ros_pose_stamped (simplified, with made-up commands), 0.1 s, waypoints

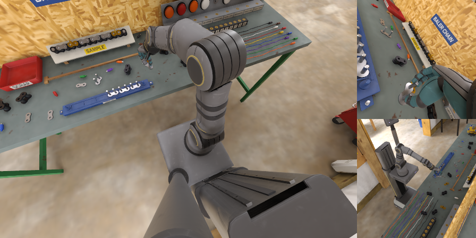R 526 100 104, 9 -3 -100, 90 43 7, 33, tips 13 16 105, 20 61 106, 5 62 105. Base. Camera -9 138 579, 34 -14 -93, -37 -93 0
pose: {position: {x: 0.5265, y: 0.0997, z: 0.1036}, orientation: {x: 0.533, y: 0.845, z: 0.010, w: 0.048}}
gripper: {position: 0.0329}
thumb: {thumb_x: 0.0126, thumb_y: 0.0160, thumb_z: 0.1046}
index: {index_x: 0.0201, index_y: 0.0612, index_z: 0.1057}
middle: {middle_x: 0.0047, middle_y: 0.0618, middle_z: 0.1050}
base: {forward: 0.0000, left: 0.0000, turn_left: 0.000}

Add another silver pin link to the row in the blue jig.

pose: {position: {x: 0.5100, y: 0.1771, z: 0.1033}, orientation: {x: 0.381, y: 0.923, z: 0.007, w: 0.056}}
gripper: {position: 0.0191}
thumb: {thumb_x: 0.0137, thumb_y: 0.0236, thumb_z: 0.1036}
index: {index_x: 0.0193, index_y: 0.0572, index_z: 0.1051}
middle: {middle_x: 0.0049, middle_y: 0.0587, middle_z: 0.1041}
base: {forward: 0.0000, left: 0.0001, turn_left: 0.000}
